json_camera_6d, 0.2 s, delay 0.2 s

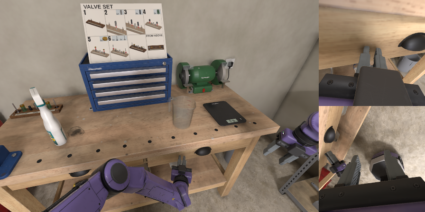R 453 197 581, -23 71 67, 81 52 -26, 51. L 120 285 792, 16 -45 88, 99 10 -13, 13. Base. Head 10 35. Camera 1436, 0 -82 -57
{"right": {"position": [0.453, 0.197, 0.581], "rotation": [0.533, -0.485, 0.693, 0.814, 0.517, -0.265], "gripper": 0.051}, "left": {"position": [0.120, 0.285, 0.792], "rotation": [0.027, -0.889, -0.458, 0.986, 0.098, -0.132], "gripper": 0.013}, "base": [0.000, 0.000, 0.000], "head": [0.176, 0.609]}

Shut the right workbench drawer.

{"right": {"position": [0.452, 0.197, 0.582], "rotation": [0.533, -0.484, 0.694, 0.814, 0.516, -0.265], "gripper": 0.051}, "left": {"position": [0.118, 0.281, 0.799], "rotation": [0.025, -0.892, -0.452, 0.987, 0.095, -0.132], "gripper": 0.013}, "base": [0.000, 0.000, 0.000], "head": [0.176, 0.610]}
